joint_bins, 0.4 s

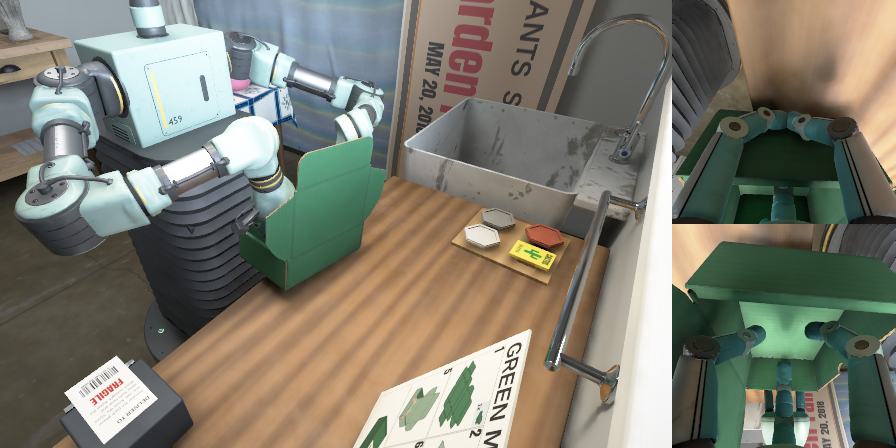R joints 80 31 -76 106 -125 104 71, 477 -65 872, 0 26 -96, -86 48 13, 45, tips 0 -29 147, 29 15 148, -25 14 147. L joints 68 35 -74 106 -133 102 67, 476 98 796, 0 -25 -97, 86 50 -13, 4, tips 0 9 144, 6 1 142, -12 -8 143. Torso joints 283. Base. Camera 931 -494 1362, -49 63 -60, 79 61 0

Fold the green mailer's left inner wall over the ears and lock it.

137 138 124 140 126 142 140 96 128 124 128 131 130 128 125 129 128 134 120 128 101 135 126 109 45 128 128 128 128 128 128 128 128 128 128 128 128 128
